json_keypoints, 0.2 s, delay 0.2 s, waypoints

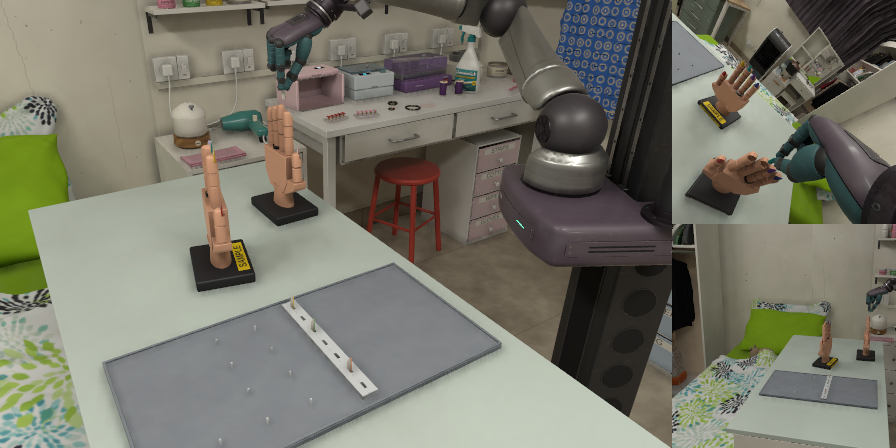R 571 -156 278, 22 -3 -98, 84 51 17, 0, tips 16 41 124, 17 52 126, 7 45 62, -10 43 56, -22 42 51. Base. Camera 503 921 528, -3 -89 -46, -100 3 0
{"arm": {"points": [545.2, -152.0, 394.8, 562.7, -160.9, 276.0, 579.6, -150.8, 279.4], "thumb": [15.7, 40.6, 124.1], "index": [17.0, 51.9, 125.8], "middle": [6.6, 44.9, 62.5], "ring": [-9.9, 43.0, 55.6], "little": [-21.9, 41.6, 51.2]}, "base": [0.0, 0.0, 0.000]}

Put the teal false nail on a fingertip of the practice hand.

{"arm": {"points": [539.4, -155.3, 390.8, 561.4, -161.0, 272.5, 579.0, -152.6, 277.1], "thumb": [18.4, 51.5, 120.4], "index": [18.1, 43.9, 123.5], "middle": [6.7, 44.2, 63.3], "ring": [-10.1, 42.8, 55.6], "little": [-21.1, 40.2, 52.5]}, "base": [-0.6, -0.6, 0.000]}
